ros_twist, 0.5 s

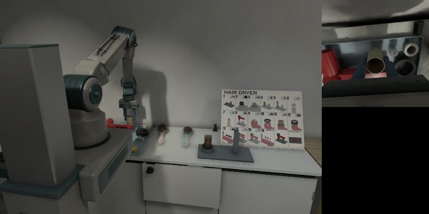R 647 60 74, 1 1 -100, 2 -100 -1, 40. Base. Camera -568 -400 557, 93 20 -31, 21 -98 -2

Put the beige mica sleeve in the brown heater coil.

twist: {linear: {x: 0.001, y: -0.001, z: 0.032}, angular: {x: 0.00, y: 0.00, z: 0.00}}
gripper: {position: 0.034}
cmd_vel: {linear: {x: 0.000, y: 0.000}, angular: {z: 0.000}}
